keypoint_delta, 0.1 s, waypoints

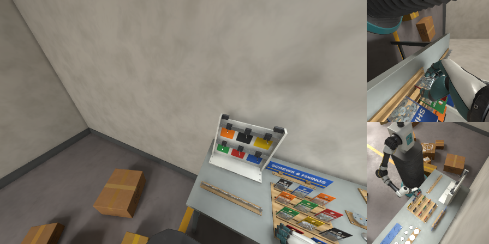R 450 713 130, 29 74 60, -95 18 24, 40, tips 16 19 124, 21 70 125, 4 79 126, -12 74 122, -28 73 109. Base. Camera 751, 0 60 80, 100 0 0

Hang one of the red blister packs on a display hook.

R486469523487503501515498495t500510499i500500500m500494499r500497499l500500500 B500500500
